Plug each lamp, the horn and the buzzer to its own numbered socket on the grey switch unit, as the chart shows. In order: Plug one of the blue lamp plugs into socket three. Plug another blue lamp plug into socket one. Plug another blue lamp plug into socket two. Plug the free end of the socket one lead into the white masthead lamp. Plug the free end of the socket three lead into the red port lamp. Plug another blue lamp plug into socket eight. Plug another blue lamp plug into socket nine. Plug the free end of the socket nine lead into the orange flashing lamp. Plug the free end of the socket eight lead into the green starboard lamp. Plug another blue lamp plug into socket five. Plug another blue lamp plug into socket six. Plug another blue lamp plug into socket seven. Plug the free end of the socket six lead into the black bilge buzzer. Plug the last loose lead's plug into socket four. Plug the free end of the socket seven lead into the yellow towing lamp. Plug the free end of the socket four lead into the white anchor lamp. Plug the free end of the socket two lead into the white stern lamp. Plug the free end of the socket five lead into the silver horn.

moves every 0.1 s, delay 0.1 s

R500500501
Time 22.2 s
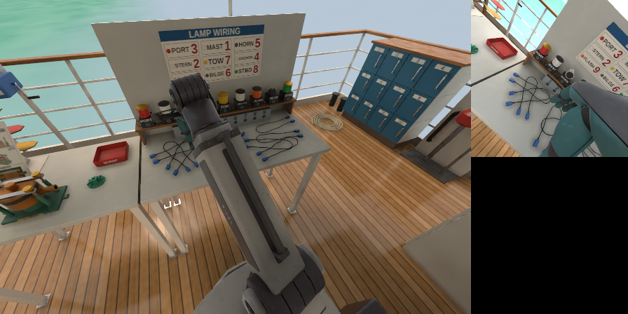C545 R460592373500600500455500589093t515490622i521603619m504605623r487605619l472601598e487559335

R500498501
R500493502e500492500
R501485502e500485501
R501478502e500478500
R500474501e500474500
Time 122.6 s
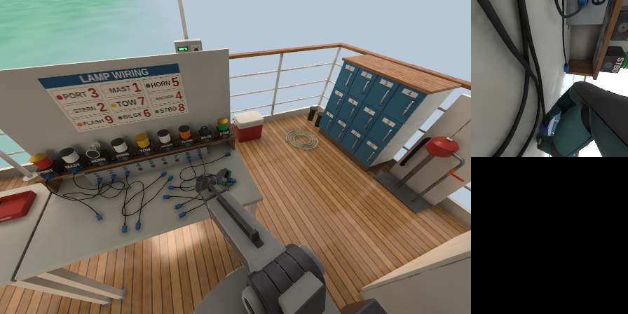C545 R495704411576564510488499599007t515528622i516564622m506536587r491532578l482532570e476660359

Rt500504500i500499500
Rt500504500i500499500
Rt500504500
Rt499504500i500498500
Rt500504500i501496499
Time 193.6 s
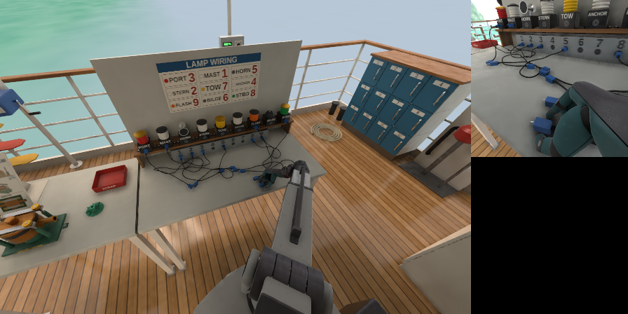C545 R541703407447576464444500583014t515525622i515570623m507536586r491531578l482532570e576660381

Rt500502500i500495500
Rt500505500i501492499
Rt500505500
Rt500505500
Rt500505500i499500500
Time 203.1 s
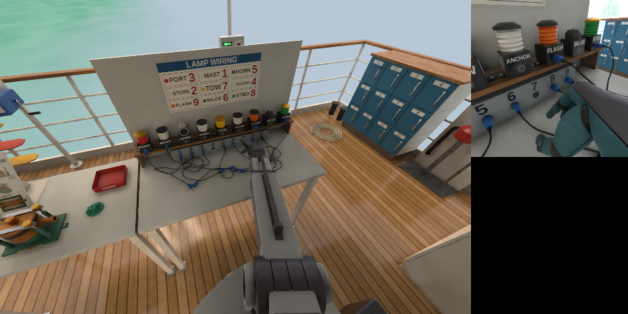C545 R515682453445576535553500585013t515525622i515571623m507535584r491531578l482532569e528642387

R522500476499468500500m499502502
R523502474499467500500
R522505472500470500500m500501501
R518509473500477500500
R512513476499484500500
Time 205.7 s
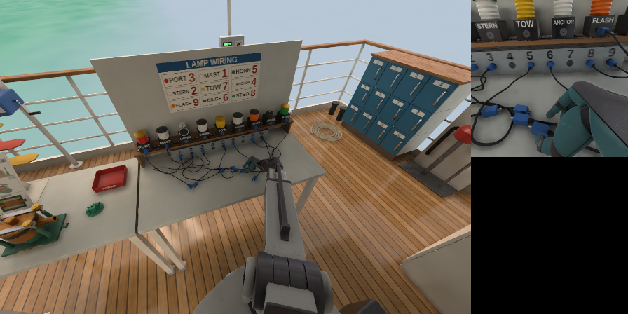C545 R515700431436576497495500600014t515525622i515571623m506537587r492531578l482532570e547657381

R499504500
hold
hold
hold
Rt500502500i500495500
Rt501505500i501492499
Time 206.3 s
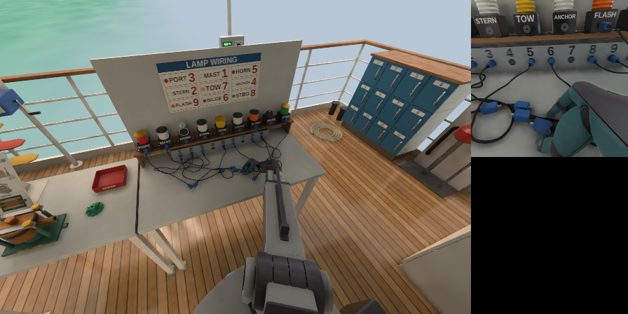C545 R514702431435576498496500600014t515525622i515571623m506537587r492531578l482532570e547659381

hold
Rt500505500
Rt500505500i500499500
Ri500501500
Rt500505500
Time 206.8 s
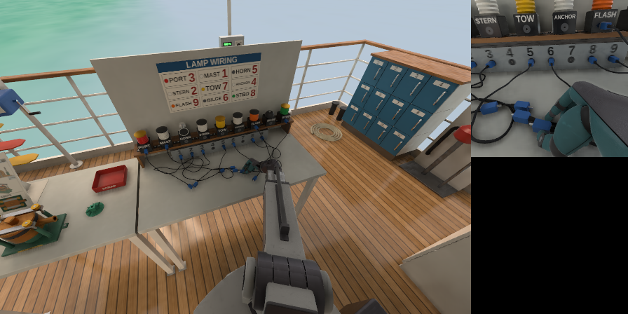C545 R514702431436576498496500600004t515531622i516563622m506537587r492531578l482532570e547659381

Rt500505500i500499500
Rt500505500i500501500
Rt500499499
Rt501515494i501488497m500499498r500499498l500500499
Rt503529486i504472491m500498496r500499496l501499497
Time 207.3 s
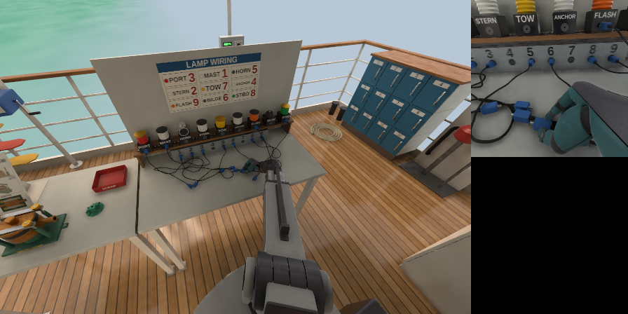C545 R514702431435576498496500600000t515536622i516565623m506537587r492531578l482532570e547659381

Rt505539478i507462483l502499496
Rt506537478m500498496r500499496l502499496
R500499501t507536478i502462482m501498496r500499496l502500496
R500493502i505462482m501498496r500499496l501499496
R500486504500501500500m501498496r500499496l501499496
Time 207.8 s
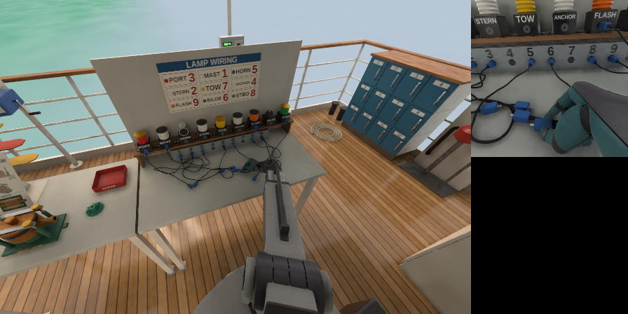C545 R514702431436576498496500600000t513539621i517563622m506535583r492530574l483531565e547658381

R501477511500507500500t508537477m500498496r500499496l500499496
R502471518500514499500
R503473524500521499500m500499496r500499496
R503478527500526500500m500499496r500499496l500501498
R504484529500529500500
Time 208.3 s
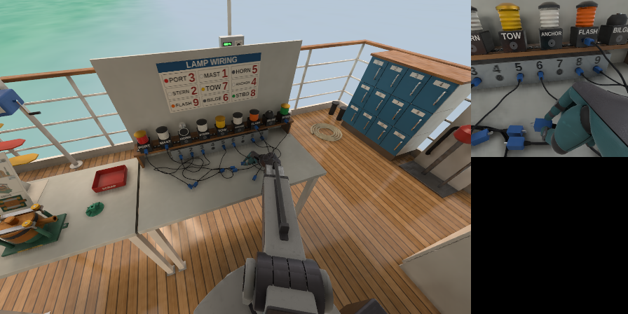C545 R515690438437577509515500599000t512539621i516563622m506535581r492529569l483530559e543648381

R504489530501530499500m500499496r500500496
R504493530501530499500
R504497530501530499500m501499496l501500500
R504503531501530499500m501499496r500501497
R504508532500530499500
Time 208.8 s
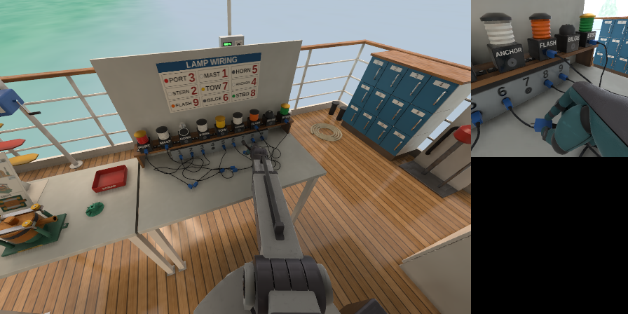C545 R518685454450577539563501578000t512539621i516563622m506534577r492528565l483531557e528644387

R503513533500529499500t510537477m500499496
R501515533501527499500m500499496
R498516531501521499500
R496515527500514499500
R496512520
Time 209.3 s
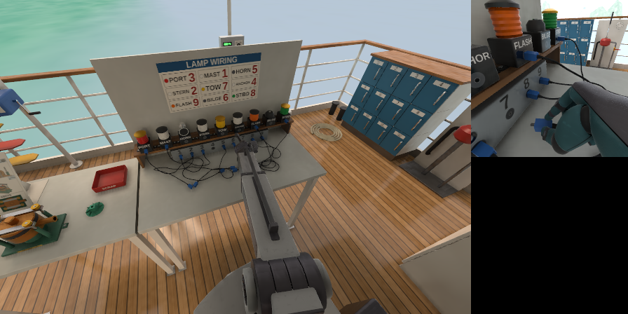C545 R520691471474577558592500540000t512539621i516563622m507533571r492529564l483531557e512650404

R497508513
R498503506500501500500
R499501502
hold
hold
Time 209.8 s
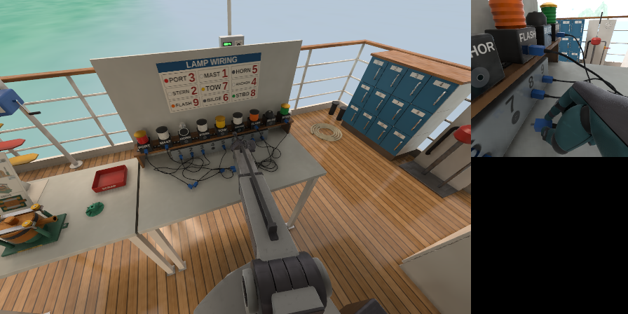C545 R519694477478578559594500534000t512539621i516563622m507532571r492529564l483531557e509653411

hold
hold
R496499508502503500500
R493499514504506501500
R492500514505508502500
R494501509505507501500
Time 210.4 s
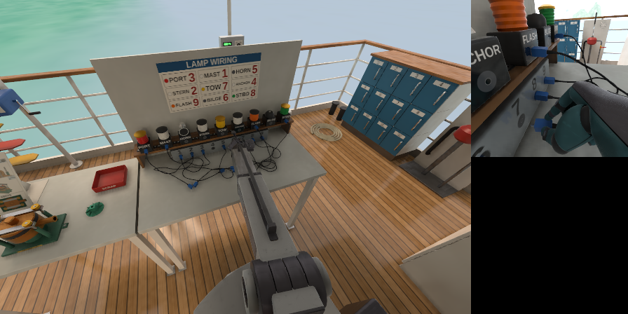C545 R517694481481575563596500529000t512539621i516563622m507532571r492529564l483531557e506654414

R496500504503505500500
hold
hold
hold
hold
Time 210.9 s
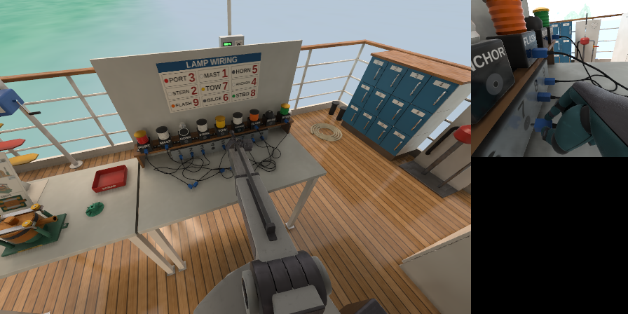C545 R516694482485573567597500523000t512539621i516563622m507532571r492529564l483531557e502655416

R500501501500503500500
R500501502500506500500
R499501502500507500500
R498501502500506500500
R498501503500504500500
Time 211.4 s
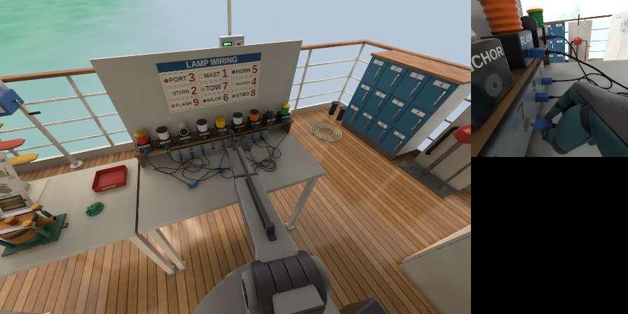C545 R516694483490573568599500515000t512539621i516563622m507532571r492529564l483531557e500656418

R498500505
R498500506
R498500505
R499500504
R499501504
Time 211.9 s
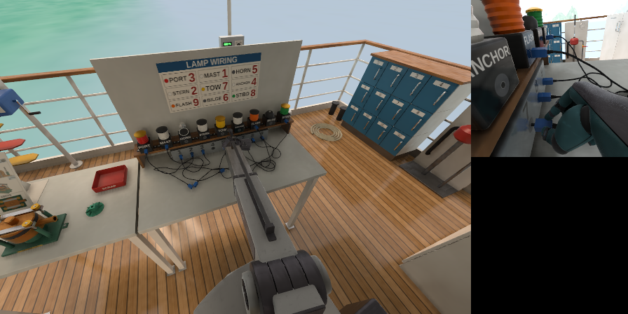C545 R515694485492573568599500512000t511540621i516563622m507533571r492529564l483531557e498656421

hold
Rt512536477m500500499
hold
hold
R498501503
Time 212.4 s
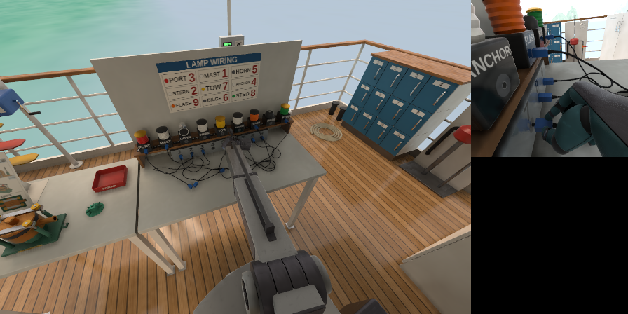C545 R515694485492573568599500512000t511540621i516563622m507533570r492529564l483531557e498656421

R497501504
R497501505
R497501506
R496501506
R496501507
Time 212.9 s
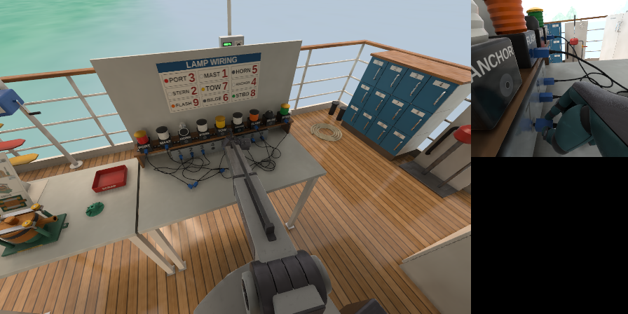C545 R514694486492573568599500512000t511540621i516564622m507533570r492529564l483531557e497656422

R496502508
R496502509
R496502509t513535479
R497502508
R498502507
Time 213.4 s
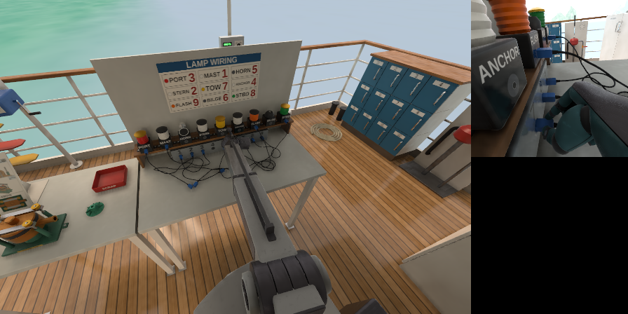C545 R514694488492573568599499512000t511541621i516564623m507533570r492529564l483531557e496656424

Rt510535478
R499503505
R500503502
R501503500
R501502500
R501502500
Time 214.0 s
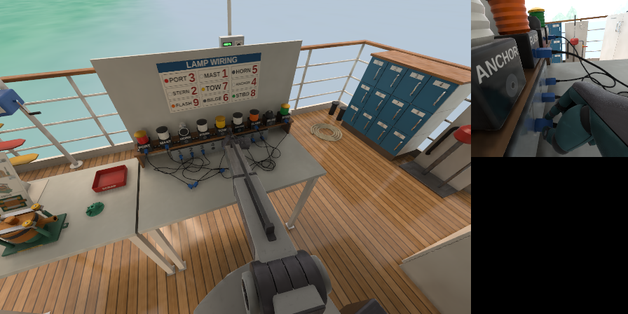C545 R514694487492573568599500512000t511540621i516564623m507533570r492529564l483531557e497656423

hold
hold
Rt507528485i505470489
R500501502t502510496i501489498r500500499l500500501
Rt500499500i500501500r500500501l499500500
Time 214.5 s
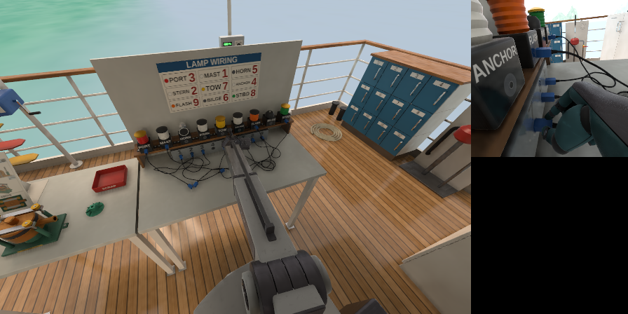C545 R514694487492572568599500512000t512540621i516564622m507533570r492529564l483531557e497656422

R501499500r499500500l501500500
R501495494t501500500r500500499l501500500
R500489487500499500500t501500499i500501500r500500499l501500500
R496484477500490500500t500498499i500503500
R493482471499481500500t501492500i500507500m500500504r500500503l500500504
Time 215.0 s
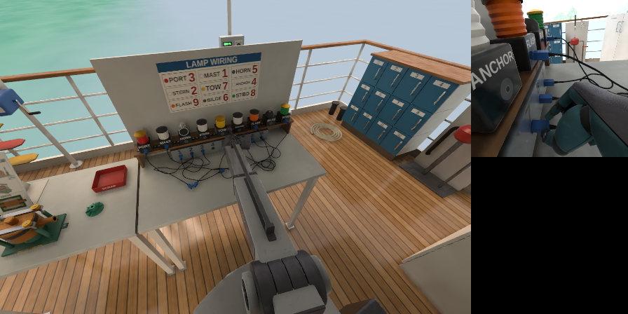C545 R515692484491573568599500513000t511538621i516566623m507533570r492529565l483531556e498654419

R491485469499473500500t502487501i499508500m500501507r500499505l499500508
R490488472499468500500t503489501m499502512r499501509l499500507
R490491474499466500500i499502500m499502507l500501509
R490492476499466500500i500499500m499502506
R490493479499468500500i500498500m500501503r499502505l500502506
